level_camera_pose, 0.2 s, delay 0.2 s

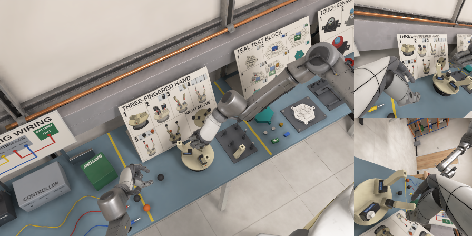R 9 1222 642, -59 78 20, -35 -3 -94, 17, tips 15 27 134, 16 74 135, 7 47 79, -11 44 71. L -171 1215 484, 60 77 24, 36 1 -93, 16, tips 15 -28 134, 17 -74 136, 7 -46 80, -11 -44 71. Camera 1407, -4 85 52, 100 5 0
R502806410441578520465497406017t500500500i500500500m500500500r500500500 L457804371560577524536501407016t500500500i500500500m500500500r500500500

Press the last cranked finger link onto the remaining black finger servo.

R508805412452580536438498422017m500501501 Lr500500499
